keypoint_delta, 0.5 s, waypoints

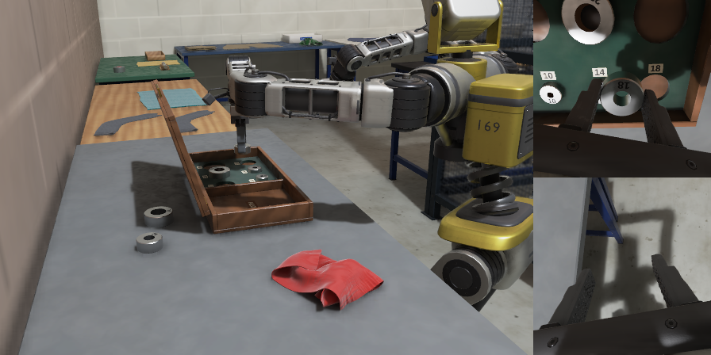R 177 352 1594, -28 84 46, 85 -1 52, 64. L -76 386 1347, 0 100 -1, -1 1 100, 44. Base. Camera 470, -1 34 94, 100 2 0

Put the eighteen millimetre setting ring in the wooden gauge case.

R500500500500500500500500500 L501499550500499491499500511 B500500500
